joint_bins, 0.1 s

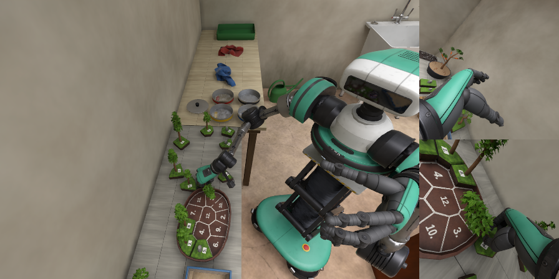R joints 28 45 -31 105 16 -83 43, 520 -316 75, -6 -22 -97, 96 -27 0, 0, tips 15 35 124, 17 56 126, 7 45 63, -10 42 56, -22 41 51. L joints 71 12 -6 116 23 -86 94, 524 131 681, 61 -79 -2, -79 -60 -13, 96, tips 15 12 123, 21 -106 124, 4 -106 125, -13 -107 122, -28 -104 102. Torso joints 296. Base. Camera 763 171 1001, -34 -58 -74, -83 56 -5

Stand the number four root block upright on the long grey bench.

120 133 137 130 139 137 129 0 128 128 128 128 128 128 128 128 128 128 128 128 128 128 128 128 128 128 128 128 128 128 255 128 128 128 128 128 128 128 128 128 128 128 128 128 128 128 128 128 128 128
